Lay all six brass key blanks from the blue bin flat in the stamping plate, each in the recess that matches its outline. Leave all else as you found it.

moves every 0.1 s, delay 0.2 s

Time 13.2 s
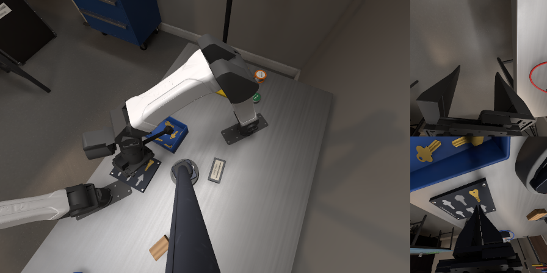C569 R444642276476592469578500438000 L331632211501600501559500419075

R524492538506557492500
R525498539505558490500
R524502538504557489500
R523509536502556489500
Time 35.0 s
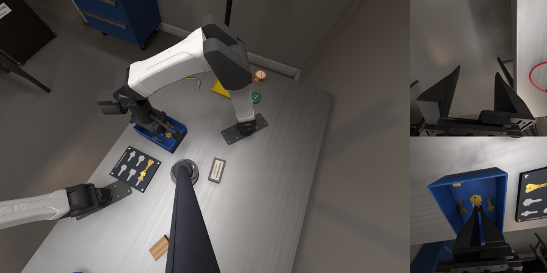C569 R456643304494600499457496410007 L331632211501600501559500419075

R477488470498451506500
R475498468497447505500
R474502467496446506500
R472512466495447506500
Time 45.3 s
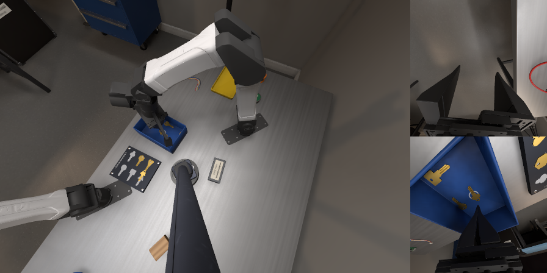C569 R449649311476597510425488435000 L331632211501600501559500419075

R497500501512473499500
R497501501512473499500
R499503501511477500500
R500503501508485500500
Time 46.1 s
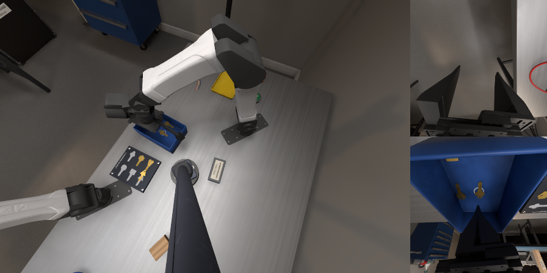C569 R448648312470594518464507407000 L331632211501600501559500419075

R500501499500493501500
R500502497500486501500
R500507496500479500500
R499512499500475501500
R500515499500478501500
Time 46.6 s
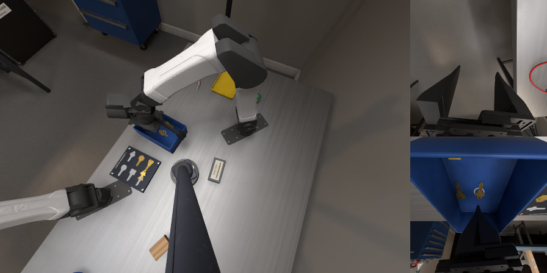C569 R448649311468594516472507404000 L331632211501600501559500419075

R501515500500485500500
R500511501500493500500
R499507501500499500500
R498507504500506499500
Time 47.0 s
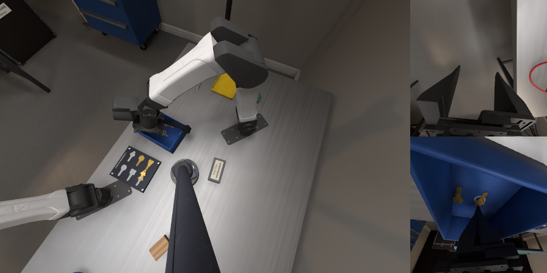C569 R449654311465594507499507400000 L331632211501600501559500419075

R495507507500514498500
R490507511501522497500
R489507514501527497500
R500507517502530496500
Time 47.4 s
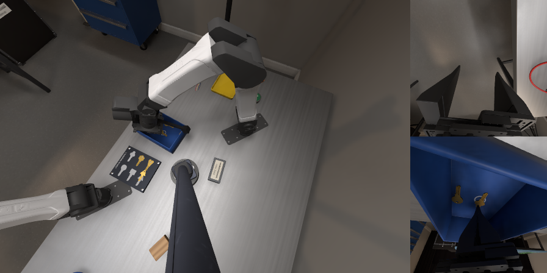C569 R447655312466594509493507400000 L331632211501600501559500419075

R514507518503531495500
R522507516503529494500
R524507512502526493500
R523507509501519493500
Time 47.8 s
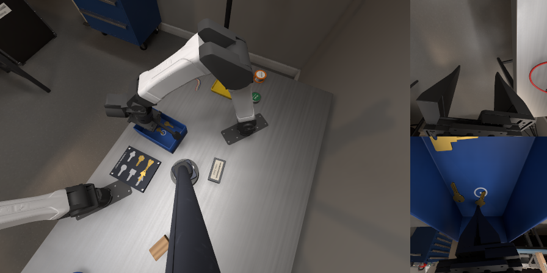C569 R446655316473594521456508410000 L331632211501600501559500419075

R518506507501511494500
R506501502500504498500
R497495498500500502515
R497491499499495501500
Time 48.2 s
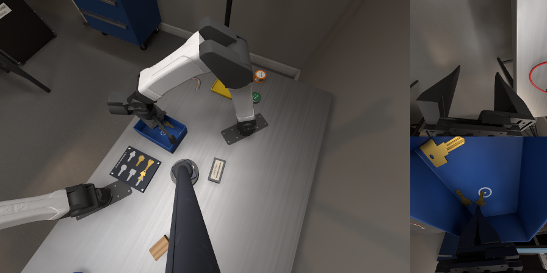C569 R449655319480594527435508425000 L331632211501600501559500419075

R500487501499488500500
R500483498498473500500
R499481497498459501500
R499486497498450501500
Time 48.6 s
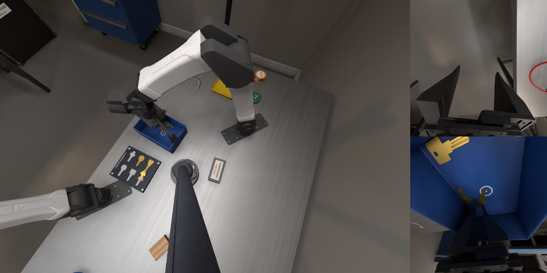C569 R449653319479595524440507420015 L331632211501600501559500419075

R502493497498448499500
R504499496498447497500
R505501495499446496500
R505500494500446496500
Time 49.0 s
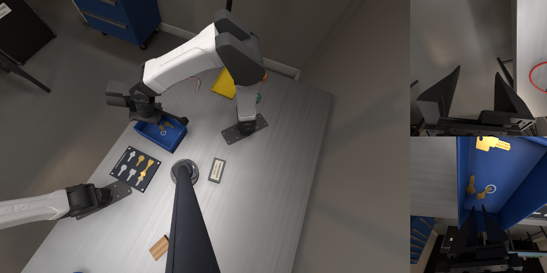C569 R449648317470595505498505400015 L331632211501600501559500419075

R504500493500446497500
R502500494501446498500
R503500494502446498500
R503500494502447498500
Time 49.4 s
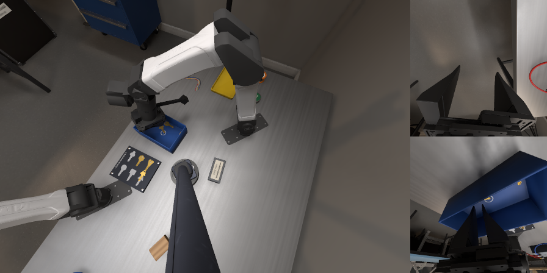C569 R451648315479597485567503426015 L331632211501600501559500419075

R503501494503447498500
R503504495504449499500
R504506497504454499500
R503508498503463500500
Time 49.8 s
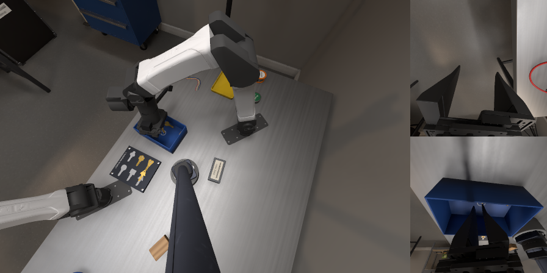C569 R452648313496598479599502490015 L331632211501600501559500419075

R502508498503472500500
R501507498502483500500
R499505499501491500500
R500503500501496500500
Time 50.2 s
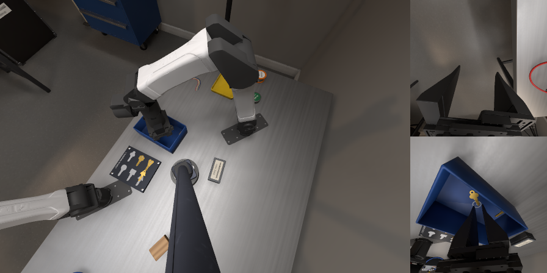C569 R453650312505599484591502542015 L331632211501600501559500419075

hold
hold
R500502500
R500503500
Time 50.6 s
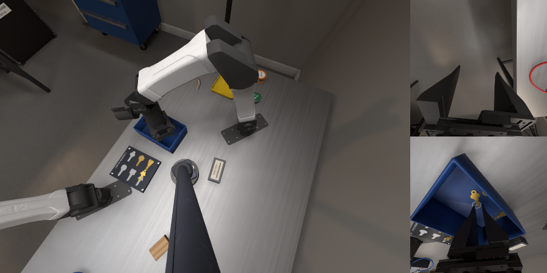C569 R452651312506599485587502549015 L331632211501600501559500419075

R500505499500500500500
R500508498500501499500
R500511498500501499500
R500513498499501499500
R500512498
R499510497500501500500
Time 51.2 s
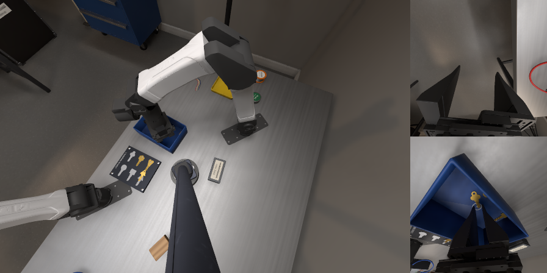C569 R452653311506599485588502548015 L331632211501600501559500419075

R500507499500502500500
R500506499
hold
R500506498500500499485
